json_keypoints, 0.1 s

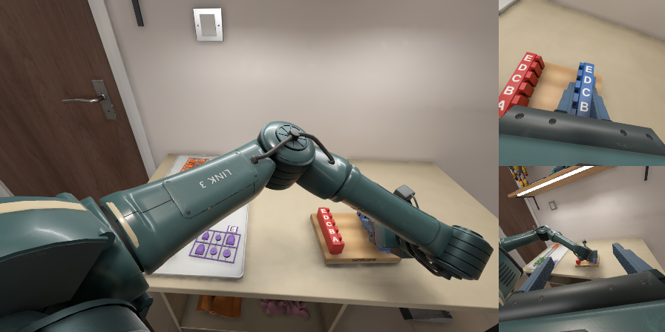R 282 -301 342, 64 76 -7, 77 -64 1, 110. L 565 2 64, 63 46 -62, 59 -80 0, 26. Base. Head 35 35. Camera 101 51 482, 67 47 -57, 58 -82 0
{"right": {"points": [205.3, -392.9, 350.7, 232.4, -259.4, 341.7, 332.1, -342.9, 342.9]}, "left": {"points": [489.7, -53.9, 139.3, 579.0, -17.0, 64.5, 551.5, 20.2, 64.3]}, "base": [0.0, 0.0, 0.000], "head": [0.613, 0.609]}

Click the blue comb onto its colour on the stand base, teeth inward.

{"right": {"points": [205.4, -393.0, 350.6, 232.4, -259.6, 341.6, 332.1, -343.0, 342.9]}, "left": {"points": [507.0, -66.7, 130.2, 588.6, -18.7, 55.8, 576.6, -2.6, 55.7]}, "head": [0.612, 0.609]}
